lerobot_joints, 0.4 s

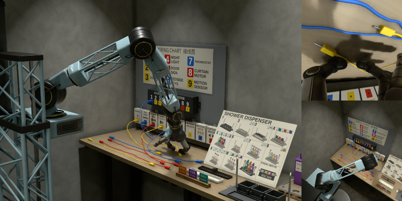R joints 54 58 34 107 -20 10 -116, 722 -227 11, 38 23 -89, -18 97 18, 23, tips 0 -24 157, 30 125 156, 0 22 160, -30 125 157. Torso joints 511. Base. Camera -885 -1632 700, 69 70 -18, 71 -70 0
{"j1.pos": 53.7, "j2.pos": 57.7, "j3.pos": 33.7, "j4.pos": 106.9, "j5.pos": -19.5, "j6.pos": 10.2, "j7.pos": -116.3, "grip.pos": 15, "thumb_x.pos": 0.0, "thumb_y.pos": -23.9, "thumb_z.pos": 157.5, "index_x.pos": 30.3, "index_y.pos": 125.0, "index_z.pos": 156.5, "middle_x.pos": 0.0, "middle_y.pos": 22.1, "middle_z.pos": 160.0, "ring_x.pos": -30.3, "ring_y.pos": 124.7, "ring_z.pos": 156.8, "t1.pos": 510.7, "forward.pos": 0.0, "left.pos": 0.0, "turn_left.pos": 0.0}

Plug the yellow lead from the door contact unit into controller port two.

{"j1.pos": 56.2, "j2.pos": 54.3, "j3.pos": 35.7, "j4.pos": 110.1, "j5.pos": -19.3, "j6.pos": 11.5, "j7.pos": -115.9, "grip.pos": 16, "thumb_x.pos": 0.0, "thumb_y.pos": -24.8, "thumb_z.pos": 159.1, "index_x.pos": 30.3, "index_y.pos": 125.0, "index_z.pos": 156.4, "middle_x.pos": 0.0, "middle_y.pos": 22.5, "middle_z.pos": 160.4, "ring_x.pos": -30.3, "ring_y.pos": 125.0, "ring_z.pos": 156.9, "t1.pos": 510.6, "forward.pos": -0.1, "left.pos": 0.0, "turn_left.pos": 0.0}
